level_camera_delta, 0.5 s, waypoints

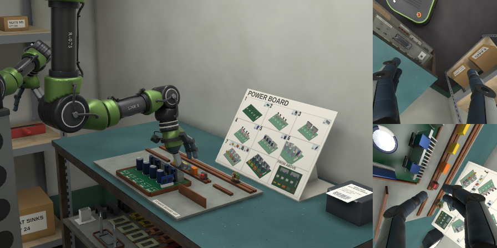R 11 560 1499, 43 80 41, 26 -55 80, 29, tips 0 -23 145, 12 22 146, -12 22 146. L -602 479 1853, 0 100 0, -94 0 35, 126, tips 0 75 145, 12 -74 147, -12 -74 147. Base. Camera 654, 0 28 96, 100 0 0

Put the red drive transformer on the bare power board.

R534514520452423506500t500500500i500500500m500500500 L499500500 B500500500
